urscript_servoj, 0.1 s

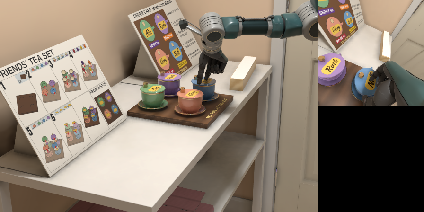R joints 15 17 -36 89 -11 -102 130, 490 -172 881, 26 7 -96, -7 -99 -9, 24, tips 15 20 125, 15 74 125, 7 44 74, -10 40 66, -21 39 59. Torso joints 894. Base. Camera -65 1401 1433, 39 -85 -36, -91 -41 -2
servoj([0.2685, 0.2925, -0.6292, 1.5552, -0.1925, -1.7725, 2.2634])
rq_move(191)
set_thumb([0.015, 0.020, 0.125])
set_index([0.015, 0.074, 0.125])
set_middle([0.007, 0.044, 0.074])
set_ring([-0.010, 0.040, 0.066])
set_little([-0.021, 0.039, 0.059])
set_torso([0.894])
set_base([0.000, 0.000, 0.0000])

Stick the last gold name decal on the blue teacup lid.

servoj([0.2652, 0.3004, -0.6216, 1.5723, -0.1843, -1.7771, 2.2541])
rq_move(192)
set_thumb([0.015, 0.019, 0.125])
set_base([0.000, 0.000, 0.0002])
